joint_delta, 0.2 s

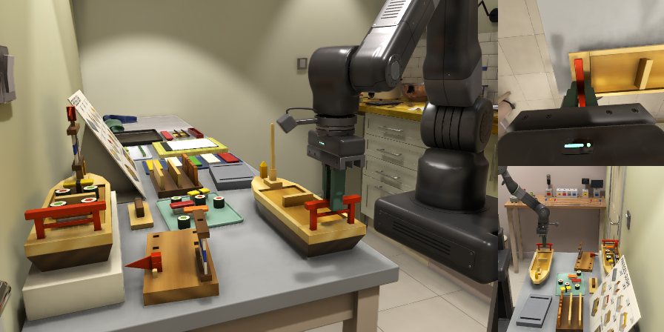R joints -109 26 107 0 47 25, 2 374 101, 0 0 -100, 99 -10 0, 12. Torso joints 480. Base. Camera -535 784 337, 88 -41 -25, -43 -90 -3

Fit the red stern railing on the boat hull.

R499517508501474501488 B500500500
